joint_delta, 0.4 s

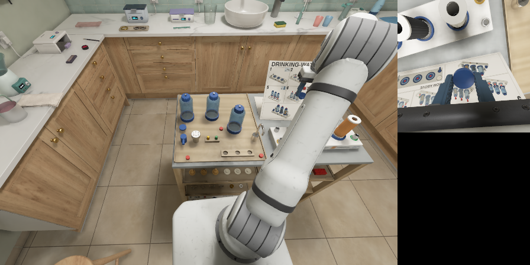R joints 39 37 78 0 66 -24, 546 -386 205, 0 1 -100, 26 97 1, 36. Torso joints 499. Base. Camera -2 143 703, 60 -6 -80, -10 -100 0

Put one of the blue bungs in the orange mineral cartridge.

R596529450497522405491 B500500500
